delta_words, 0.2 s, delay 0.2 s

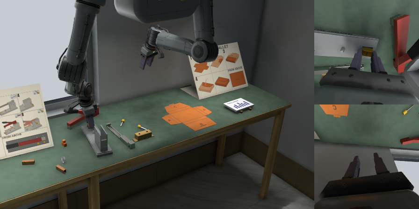R -34 703 1883, -21 93 30, -66 9 -74, 42. L -296 926 1624, 10 98 18, -42 -13 90, 29. Base. Camera 970, 2 45 90, 100 -4 0

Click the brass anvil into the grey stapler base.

R right 0 open 1 L left 4 down 5 away 1 tipnear 3 tipright 9 close 29 B500500500
